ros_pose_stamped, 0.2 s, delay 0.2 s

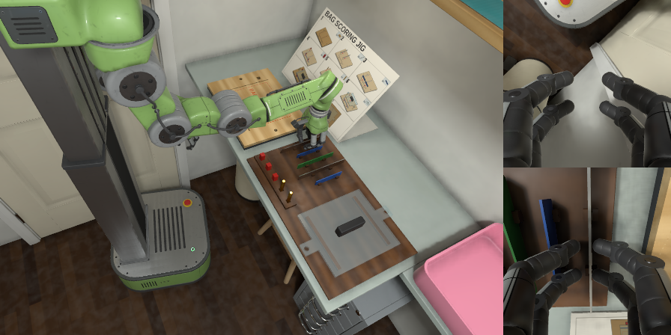R 589 -68 910, 1 1 -100, -25 97 1, 13, tips 18 -15 147, 18 14 147, -18 13 145, -18 -14 147. L 168 241 600, -2 13 -99, -84 53 9, 29, tips 18 23 147, 18 -22 147, -18 -22 147, -18 23 147. Base. Camera 166 -769 1817, 18 55 -81, 98 -20 8
right_pose: {position: {x: 0.5886, y: -0.0683, z: 0.9097}, orientation: {x: -0.128, y: 0.992, z: 0.003, w: 0.005}}
right_gripper: {position: 0.0128}
right_thumb: {thumb_x: 0.0184, thumb_y: -0.0146, thumb_z: 0.1465}
right_index: {index_x: 0.0184, index_y: 0.0142, index_z: 0.1466}
right_middle: {middle_x: -0.0184, middle_y: 0.0128, middle_z: 0.1451}
right_ring: {ring_x: -0.0184, ring_y: -0.0142, ring_z: 0.1466}
left_pose: {position: {x: 0.1684, y: 0.2414, z: 0.6003}, orientation: {x: -0.478, y: 0.876, z: 0.063, w: 0.024}}
left_gripper: {position: 0.0294}
left_thumb: {thumb_x: 0.0184, thumb_y: 0.0230, thumb_z: 0.1466}
left_index: {index_x: 0.0184, index_y: -0.0224, index_z: 0.1466}
left_middle: {middle_x: -0.0184, middle_y: -0.0224, middle_z: 0.1466}
left_ring: {ring_x: -0.0184, ring_y: 0.0229, ring_z: 0.1466}
base: {forward: 0.0000, left: 0.0000, turn_left: 0.000}

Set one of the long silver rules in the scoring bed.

right_pose: {position: {x: 0.5813, y: -0.0676, z: 0.9251}, orientation: {x: -0.127, y: 0.992, z: 0.001, w: -0.001}}
right_gripper: {position: 0.0131}
right_thumb: {thumb_x: 0.0184, thumb_y: -0.0146, thumb_z: 0.1468}
right_index: {index_x: 0.0184, index_y: 0.0145, index_z: 0.1467}
right_middle: {middle_x: -0.0184, middle_y: 0.0167, middle_z: 0.1482}
right_ring: {ring_x: -0.0184, ring_y: -0.0145, ring_z: 0.1467}
left_pose: {position: {x: 0.1695, y: 0.2411, z: 0.6003}, orientation: {x: -0.478, y: 0.876, z: 0.064, w: 0.024}}
left_thumb: {thumb_x: 0.0184, thumb_y: 0.0226, thumb_z: 0.1463}
left_index: {index_x: 0.0184, index_y: -0.0227, index_z: 0.1464}
left_middle: {middle_x: -0.0184, middle_y: -0.0227, middle_z: 0.1464}
left_ring: {ring_x: -0.0184, ring_y: 0.0225, ring_z: 0.1462}
